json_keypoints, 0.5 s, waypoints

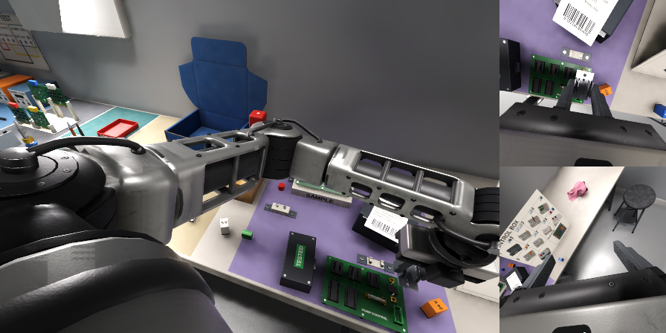R 377 -404 1278, 62 -25 -74, -37 -93 0, 110. L 457 14 923, 18 10 -98, 47 -88 0, 30. Base. Head 48 40. Camera 97 63 1344, 51 57 -64, 75 -67 0
{"right": {"points": [302.2, -373.8, 1366.6, 401.1, -343.7, 1277.5, 352.6, -464.3, 1277.8]}, "left": {"points": [435.0, 1.8, 1040.0, 468.9, -8.4, 922.6, 445.3, 36.1, 922.8]}, "base": [0.0, 0.0, 0.000], "head": [0.842, 0.698]}

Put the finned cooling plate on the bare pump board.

{"right": {"points": [301.4, -374.2, 1365.9, 400.3, -344.0, 1276.9, 351.9, -464.7, 1277.1]}, "left": {"points": [434.7, 2.6, 1032.1, 461.8, 5.0, 914.7, 452.4, 22.7, 914.6]}, "base": [-0.7, 0.1, 0.000], "head": [0.838, 0.698]}
